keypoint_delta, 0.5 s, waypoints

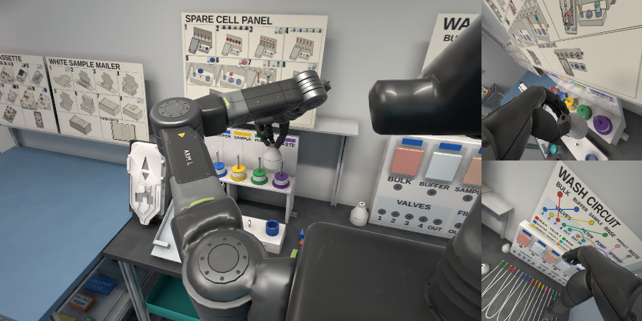R 547 222 508, 0 100 0, 32 0 95, 96, tips 15 -12 123, 21 106 124, 4 106 125, -13 107 122, -28 104 102. L 82 431 777, -1 100 9, 70 7 -71, 12, tips 15 -31 124, 24 -57 126, 6 -59 125, -10 -42 56, -22 -42 51. Base. Camera 1567, -1 53 85, 100 2 0

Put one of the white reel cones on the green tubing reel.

R500500501500501501500501501 L468504561490500508506502491t501490498i498506498m500503499r500500500l500500500 B500500500
